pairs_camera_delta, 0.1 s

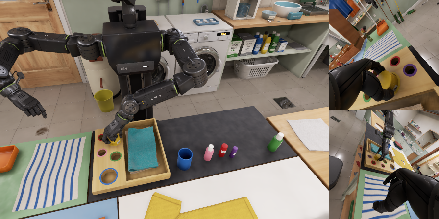R -529 19 758, -1 73 69, 93 26 -26, 33, tips 13 8 104, 13 70 105, 6 37 62, -8 34 55, -18 33 50. L -229 132 825, -1 73 68, 87 -34 37, 42, tips 13 -13 105, 20 -68 105, 5 -67 105, -9 -36 47, -18 -35 43. Base. Camera 715, 2 -73 -69

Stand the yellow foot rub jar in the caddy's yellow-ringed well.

R: position x=+0 y=+0 z=+0 grip=-1 thumb thumb_x=+0 thumb_y=-1 thumb_z=+0 index index_x=+0 index_y=+0 index_z=+0 middle middle_x=+0 middle_y=+0 middle_z=+0 little little_x=+0 little_y=+0 little_z=+0 | L: position x=+0 y=+0 z=+0 grip=+2 thumb thumb_x=+0 thumb_y=+2 thumb_z=+0 index index_x=+0 index_y=-1 index_z=+0 middle middle_x=+0 middle_y=-1 middle_z=+0 ring ring_x=+0 ring_y=+1 ring_z=+0 little little_x=+0 little_y=+1 little_z=+1 | base forward=+0 left=+0 turn_left=+0.0
